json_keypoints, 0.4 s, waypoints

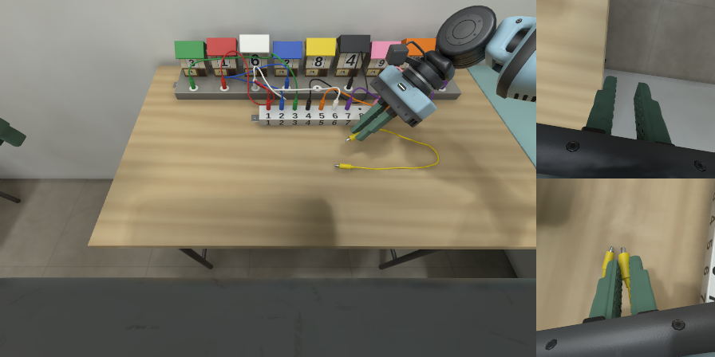R 536 -194 78, -22 57 -79, 94 35 -1, 10. L 433 393 185, 8 0 -100, 8 100 0, 20. Base. Head 0 60. Camera 213 0 444, 50 0 -87, 0 -100 0
{"right": {"points": [562.6, -262.8, 172.8, 521.9, -199.4, 78.3, 549.7, -188.9, 78.0]}, "left": {"points": [423.3, 393.1, 305.0, 434.0, 412.4, 185.4, 431.0, 372.8, 185.3]}, "base": [0.0, 0.0, 0.000], "head": [0.001, 1.052]}

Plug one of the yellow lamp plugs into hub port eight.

{"right": {"points": [583.1, -235.1, 209.2, 553.2, -215.9, 94.2, 568.7, -203.2, 94.0]}, "left": {"points": [423.4, 393.1, 305.0, 434.2, 412.3, 185.4, 431.1, 372.7, 185.3]}, "base": [0.0, -0.1, 0.000], "head": [-0.002, 1.051]}
